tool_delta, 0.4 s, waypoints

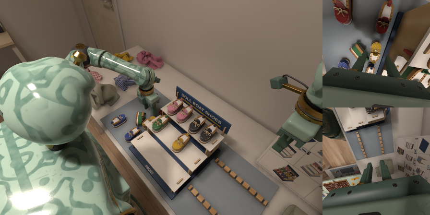R 289 389 214, 0 100 0, 75 0 66, 23. L -70 682 571, 5 100 -6, 67 -8 -74, 52. Base. Camera 799, -2 76 65, 100 2 0

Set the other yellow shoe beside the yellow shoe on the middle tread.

R500500500 L501499576499501497500 B500500500
